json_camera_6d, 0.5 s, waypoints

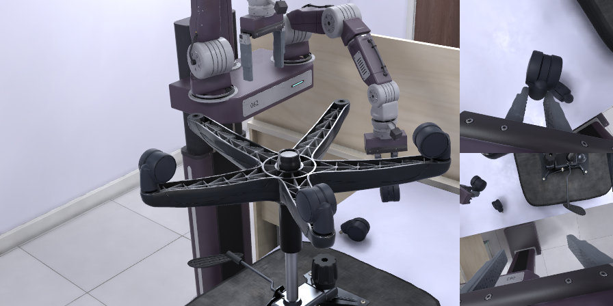R 87 -214 1671, 6 90 44, -68 36 -63, 110. L 447 80 1870, 13 92 37, -99 10 10, 29. Camera 1123, -6 -90 -44
{"right": {"position": [0.087, -0.214, 1.671], "rotation": [0.726, 0.263, -0.635, -0.685, 0.359, -0.634], "gripper": 0.110}, "left": {"position": [0.447, 0.080, 1.870], "rotation": [-0.058, 0.375, -0.925, -0.990, 0.096, 0.101], "gripper": 0.029}}

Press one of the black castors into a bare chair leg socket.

{"right": {"position": [0.086, -0.214, 1.671], "rotation": [0.726, 0.261, -0.636, -0.685, 0.358, -0.635], "gripper": 0.110}, "left": {"position": [0.410, -0.053, 1.723], "rotation": [-0.124, 0.139, -0.982, -0.990, 0.051, 0.132], "gripper": 0.000}}
